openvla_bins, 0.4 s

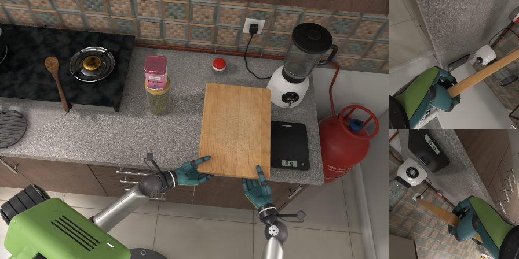R 216 134 1125, -21 -98 -2, -14 1 99, 21, tips 15 31 122, 20 67 125, 4 68 125, -12 66 121, -28 64 109. L 52 103 1133, 84 -50 -21, -38 -25 -89, 22, tips 16 -32 122, 22 -68 125, 4 -70 126, -12 -68 122, -28 -64 109. Camera 1232, 4 -47 -88

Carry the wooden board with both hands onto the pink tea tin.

110 72 84 126 126 126 17 128 128 128 128 128 128 128 128 128 128 128 128 128 128 128 110 73 85 124 127 126 21 128 128 128 128 128 128 128 128 128 128 128 128 128 128 128
